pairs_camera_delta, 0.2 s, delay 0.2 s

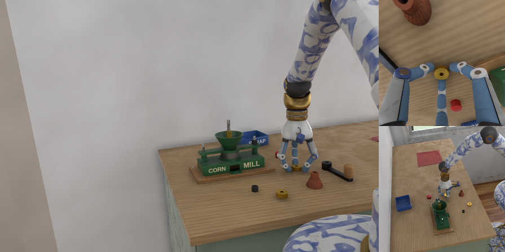R 330 123 893, 8 97 24, -72 -11 68, 37, tips 0 -27 146, 23 13 147, -23 13 147. Base. Camera 369, -8 -97 -23

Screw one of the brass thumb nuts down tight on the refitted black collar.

position x=+0 y=+0 z=+0 grip=-25 thumb thumb_x=+0 thumb_y=+8 thumb_z=+0 index index_x=-7 index_y=-4 index_z=+0 middle middle_x=+8 middle_y=-5 middle_z=+0 | base forward=+0 left=+0 turn_left=+0.0
